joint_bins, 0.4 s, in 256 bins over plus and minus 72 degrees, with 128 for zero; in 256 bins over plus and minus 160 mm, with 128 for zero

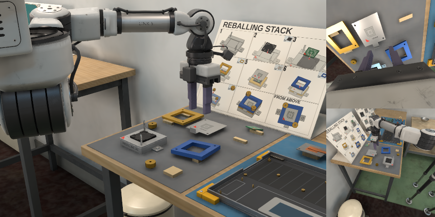R joints -81 100 93 96 -103 -88 -26, 678 282 87, -4 -5 -100, 22 -98 4, 46. Torso joints 609. Base. Camera 189 -650 471, 36 87 -34, 92 -40 -5

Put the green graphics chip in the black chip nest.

155 125 130 94 127 123 142 107 128 128 128 128
